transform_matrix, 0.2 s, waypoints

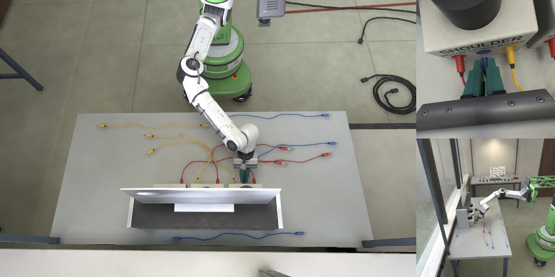R 1044 97 57, 57 -1 -82, -2 -100 0, 10. Base. Camera 1330 -16 1181, -39 -3 -92, 1 100 -4
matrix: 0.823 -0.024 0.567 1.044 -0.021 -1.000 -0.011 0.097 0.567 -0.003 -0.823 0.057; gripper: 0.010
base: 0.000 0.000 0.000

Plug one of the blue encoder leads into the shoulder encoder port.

matrix: 0.821 -0.025 0.571 1.049 -0.022 -1.000 -0.012 0.096 0.571 -0.002 -0.821 0.058; gripper: 0.000
